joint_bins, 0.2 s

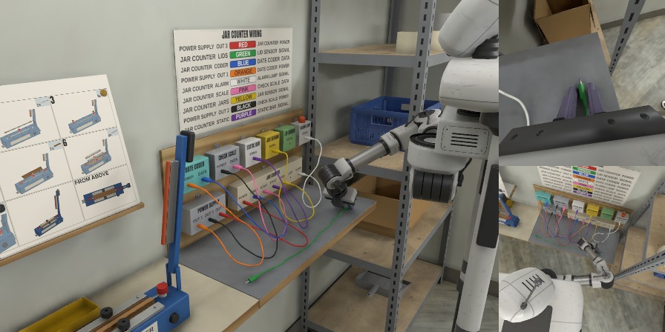R joints 88 102 -115 127 -124 97 141, 539 -341 17, -11 -69 -71, -99 15 1, 21. Torso joints 621. Base. Camera 174 1096 654, 45 -83 -32, -88 -47 -1

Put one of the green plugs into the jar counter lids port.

128 128 128 128 128 128 128 0 128 128 128 128
